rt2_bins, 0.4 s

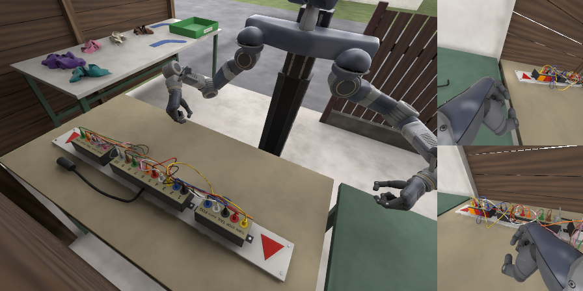R 430 -308 933, -5 62 -78, 100 9 1, 11, tips 17 28 107, 17 65 108, 6 43 74, -10 40 66, -21 39 59. L 394 428 920, 8 -82 -57, -100 -9 0, 11, tips 17 -29 107, 17 -66 108, 7 -43 74, -10 -40 66, -21 -40 59. Base. Camera 996 136 1482, -64 -32 -70, -50 87 6

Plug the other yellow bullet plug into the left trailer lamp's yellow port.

0 109 54 122 175 134 98 225 128 128 128 128 128 128 128 128 128 128 128 128 128 128 128 128 128 128 128 128 128 226 128 128 128 128 128 128 128 128 128 128 128 128 128 128 128 128 128 128
